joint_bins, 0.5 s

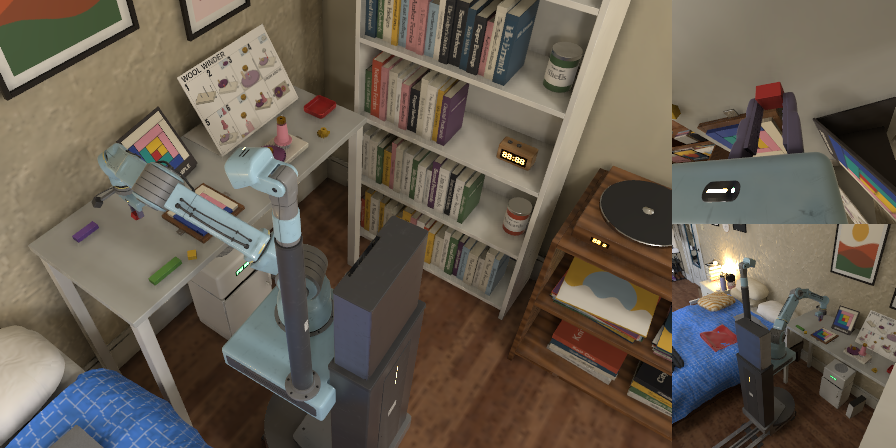R joints -20 55 -39 75 14 74 56, 680 4 68, -1 0 -100, 99 -17 -1, 24. Torso joints 513. Base. Camera -537 758 1393, 37 -57 -73, -84 -54 -1

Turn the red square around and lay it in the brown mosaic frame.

121 127 89 168 136 152 213 1 128 128 128 128
